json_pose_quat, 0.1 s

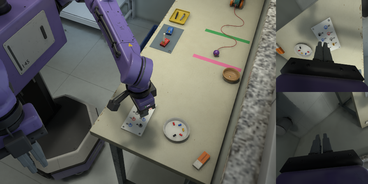R 483 -350 260, 22 -13 -97, 50 87 0, 11. L 578 -43 69, 7 7 -100, -78 62 -1, 5. Camera 745 -421 740, -26 53 -81, 90 43 0
{"right": {"position": [0.483, -0.350, 0.260], "rotation": [0.125, 0.256, 0.958, -0.034], "gripper": 0.011}, "left": {"position": [0.578, -0.043, 0.069], "rotation": [0.046, -0.434, 0.899, 0.019], "gripper": 0.005}}

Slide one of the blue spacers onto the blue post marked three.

{"left": {"position": [0.570, -0.043, 0.055], "rotation": [0.174, -0.299, 0.937, 0.055]}}
